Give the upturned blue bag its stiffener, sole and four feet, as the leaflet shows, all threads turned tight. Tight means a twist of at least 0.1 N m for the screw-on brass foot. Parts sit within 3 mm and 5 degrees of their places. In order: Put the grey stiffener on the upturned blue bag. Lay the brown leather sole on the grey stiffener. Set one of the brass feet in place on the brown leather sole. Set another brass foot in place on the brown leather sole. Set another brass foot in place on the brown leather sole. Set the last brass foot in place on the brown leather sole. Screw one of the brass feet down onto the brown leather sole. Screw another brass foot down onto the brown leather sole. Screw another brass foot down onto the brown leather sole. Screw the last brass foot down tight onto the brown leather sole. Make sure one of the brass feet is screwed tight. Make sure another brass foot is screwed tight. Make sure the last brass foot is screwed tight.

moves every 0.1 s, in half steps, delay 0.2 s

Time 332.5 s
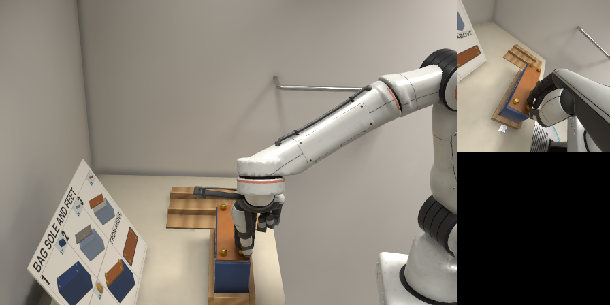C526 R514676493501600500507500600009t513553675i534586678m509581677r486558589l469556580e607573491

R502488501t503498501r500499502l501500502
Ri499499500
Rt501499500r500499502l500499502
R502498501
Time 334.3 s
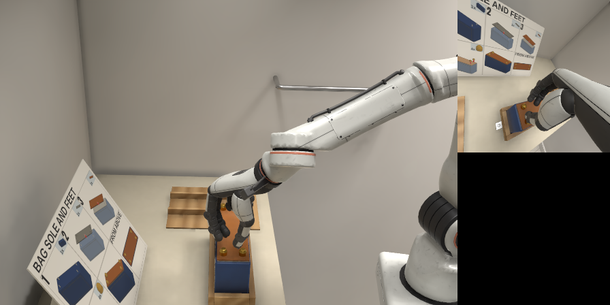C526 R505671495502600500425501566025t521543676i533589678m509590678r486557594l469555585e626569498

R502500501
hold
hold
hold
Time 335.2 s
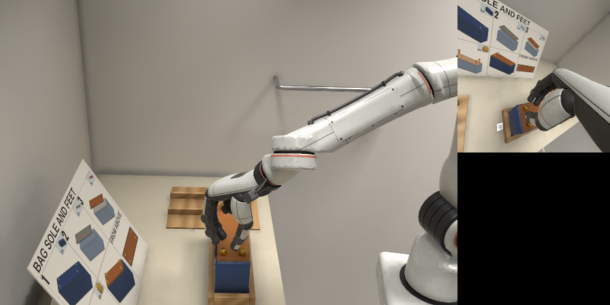C526 R503674494500600500422500563023t521544676i533589678m509589678r486557594l470555585e625569497

R502514501t500499500i500501500m501500500r500500501l500500501
R502506501t500506498i500497499m500496499r500500499l500500499
Rt500498501i500501501m500500501r500501497l500500497
Rt500498501m499500500r500500496l501501496
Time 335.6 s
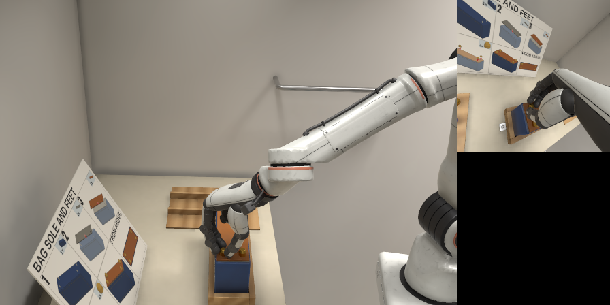C526 R503679493500600500422500563008t522554674i533584677m509584676r486558591l470556582e623569497

Rt500498501r500501496
Rt500499501m500499500
Rr499500500
hold
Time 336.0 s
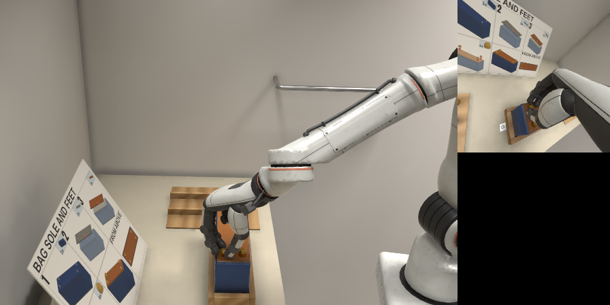C526 R503679493499600500422500563011t522553675i533585678m508585677r486558588l470556580e623570497

Rt500500501i500499500m500498500l500500501
hold
R503504504500504500500t500501500i500498500
R503506504500516500500t500502500m500498500
R502508501500528500500i500498500
R502512501501534498500m500498500
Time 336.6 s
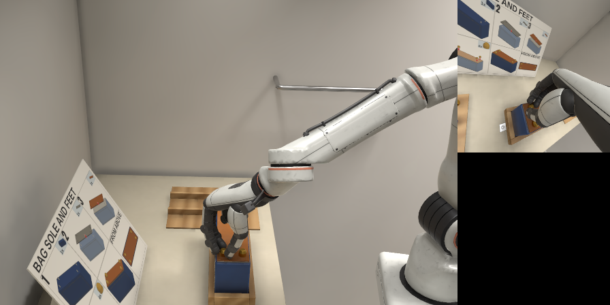C526 R503679493499600500424500565009t522553675i533583678m509583677r485558589l470556581e623570497

R502514501501536498500t501502499m500497499
R502516501501536498500t502502499i500498499m500496499
R502516501501536498500
R502516501499536497500t503503500
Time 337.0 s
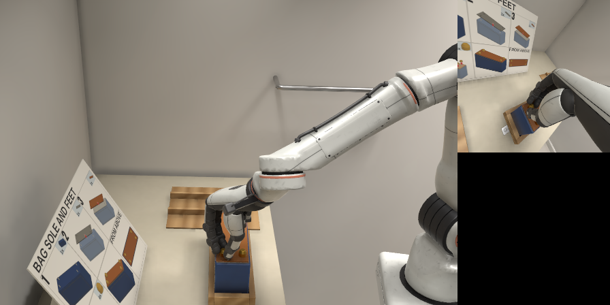C526 R503679493499600500443500582008t520553675i533582678m509583677r485558589l470556581e617570495

R502516501499536497500t503505499
R504514500501536498500t501505499i500498500l501500499
R504514500501536498500t502506499i499497500m500496499r500500499
R502514501498536499500t502507498i499497499
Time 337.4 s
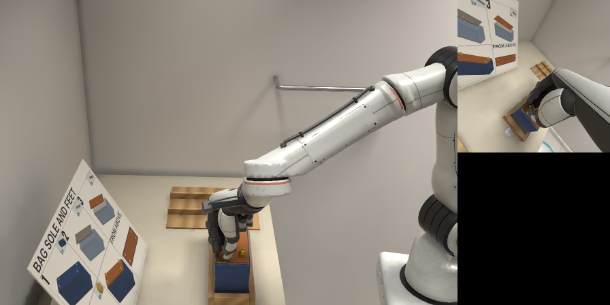C526 R502680493499600500466500594008t520553675i533582677m509582677r485558589l470556581e609572492

R503514502498534499500
R504514500499522497500t503509498i499497499m500494498r500501498l500500499
Rt504510497i499497499
Rt504511497i499496499m499493498l500501498
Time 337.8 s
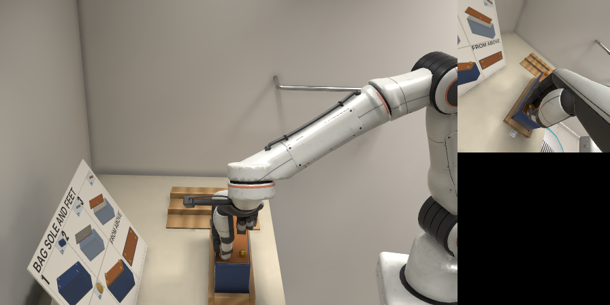C526 R502680493499600500490500600007t518553675i533581677m509582677r486558588l470556580e602574490

hold
R504514500500504500500t504513496i499495498m499492497r500501499
R504516500500518500500
R503516502499530497500t505514496i499494498r500500498l501500499
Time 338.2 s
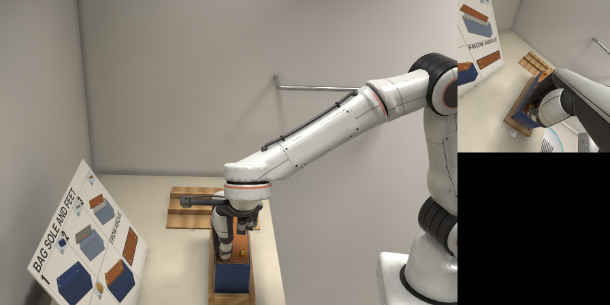C526 R502680493500600500492500600007t518553675i533581677m509582677r486558586l469557578e601575489

R503516502499524497500t505515495m500492497r500500498
hold
hold
R503500502t505512496i499495498m500493497l500500499
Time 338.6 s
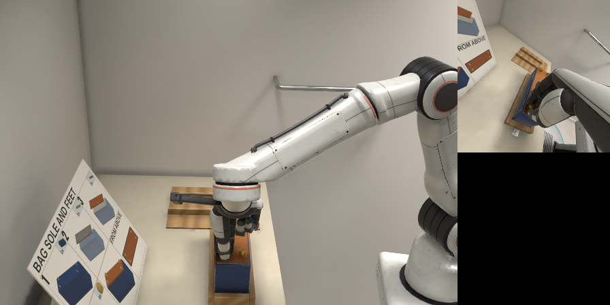C526 R502680493500600500507500600006t517554675i534580677m509582677r486559584l469557577e597576488

R502490501500496500500t502504499i499498499m500498499l500501500
R502488501500466500500t500499500i500501500m500501500l500500501
R503488502500434500500t500498500l500500501
R505490503500420500500t499497500i500502500m500502500
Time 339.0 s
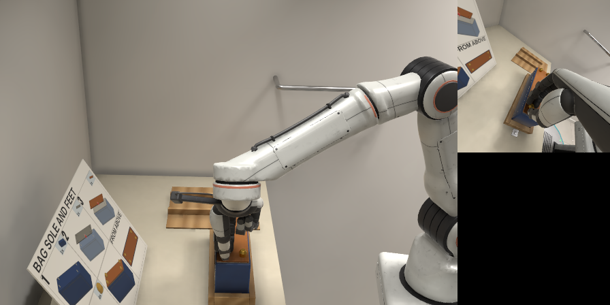C526 R502679493500600500506500600006t517554675i534580677m509582677r486559584l469558576e597576488

R503494502502414501500t499497500i500503500m500503500
R503498502501414503500t501497500r500499502l501499501
R505498503499422502500t503496501i500503501m500502500r500500504l501498504
R505504503499452502500r500500505l501499505
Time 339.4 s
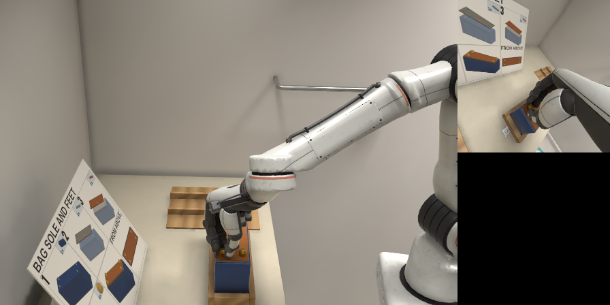C526 R502678493501600501444500583012t517551675i534583677m509585677r486559584l469557577e613571493

R503512502499482502500t503499502i500500501m500498501r500499508l501499506
R502510501499498502500t502502501i500496500m500496500
Rt502502501i500495500m500496500
Rt502504500i500495500m500499500
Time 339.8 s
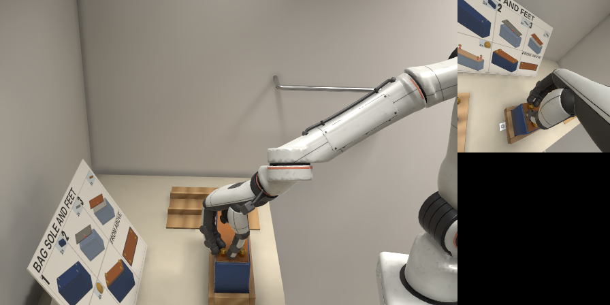C526 R503679493501600500422500563015t519549676i534585678m509585678r486558592l470556583e622570497

Rt502505500i499500500
hold
Rt501505500
Rt501501500i500499500
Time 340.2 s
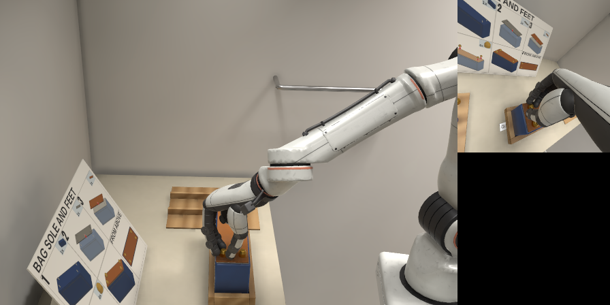C526 R503679493500600500422500563011t520551677i534582678m509584678r486557594l470555584e622570497

Rt502512496i499492498m500493497r500500498l500500499
Rt503524491i498486495m499487494r500500496l501500496
Rt505533486i497483493m499483492r500500496
Rt504531487r500500496l501501496
Rt504527489i497487495m500487494r500500496l501501496
R501508503t503522492i498490497m500488495r500500496
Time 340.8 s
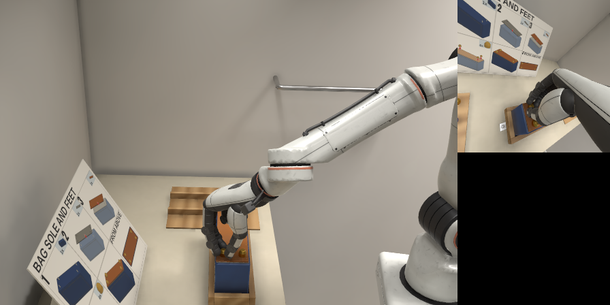C526 R503679493500600500422500563004t521555676i534580677m508582677r486557590l470555581e622570497

R501510503500504500500t502517494i498493498m500490496r500501496l500501497
R501512503500516500500t502512496i499495498m499493497l500501498
R501514503500528500500t501507498i499497499m499495498r499502499
R501516503501534498500t502503500i499499500m500497499r499501501l500500501
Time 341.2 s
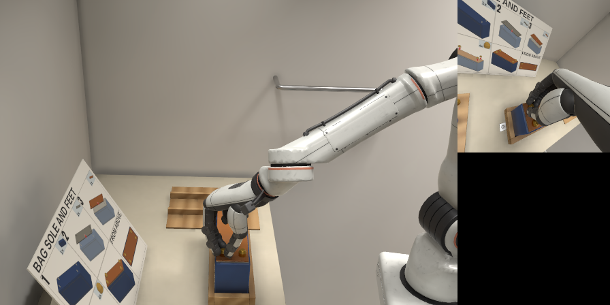C526 R503679493500600500423500564004t521556676i534579678m509582678r486557586l470557577e622570497

R502518501501536498500t502504499r499500503l500499503
R503518502501536498500
R503520502499538497500
R503520502499538497500
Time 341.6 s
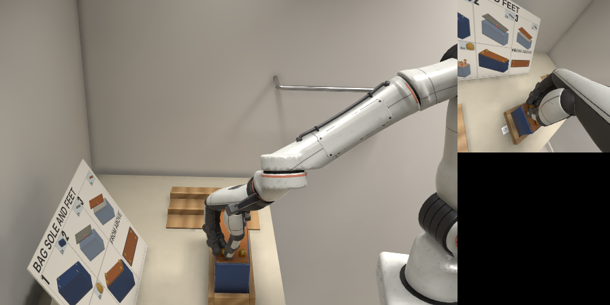C526 R502679493499600500437499577006t518554676i533579678m509583678r486558585l469557577e617570495

R503520502501538498500r500500501l501500501
R505520503501538498500
R505518503499536497500
R505518503499538497500
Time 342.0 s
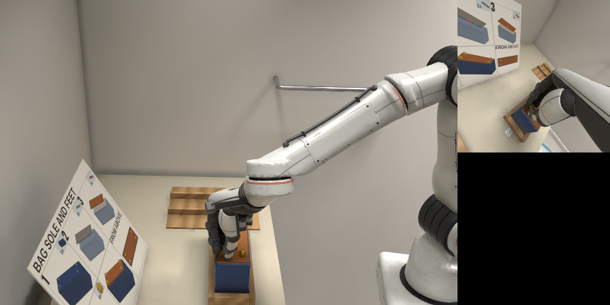C526 R502679493499600500460500591006t516554676i533579678m509584678r486558587l469556579e609572492

R504518500499536497500t506507499i499498499
R504516500499522497500t507508498i499497499m499494498
Rt507509498r500501499l501500499
Rt507510498i499496499
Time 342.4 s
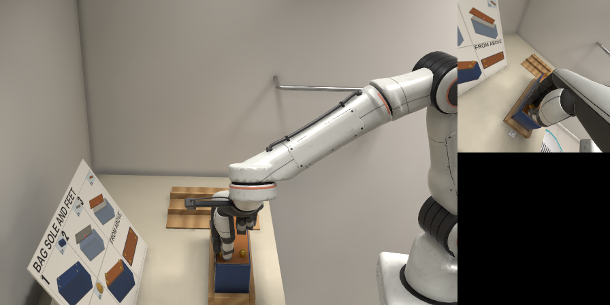C526 R502680493499600501485499599006t515554675i533580678m509584678r486558588l470556580e602574489

Rt507511497i499496498m500493497r500501498
R505516503500506500500
R505516503500520500500t507513496i499495498m500492497l500501499
R505516503498532499500
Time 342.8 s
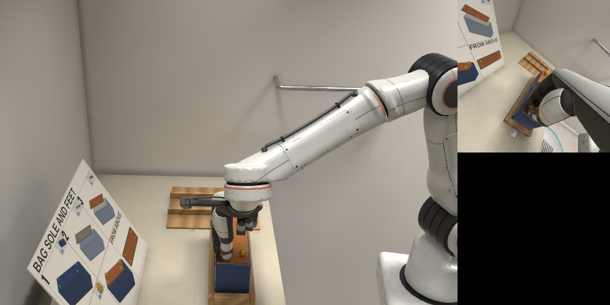C526 R502680493500600500491500600006t515555675i534579678m509584678r486558587l470557579e601575489

R504516500498524499500t508514496i498494498m499491497r500500498
Rt509515496l501500499
R506516501501504498500t509516495i498494498m499490497
hold
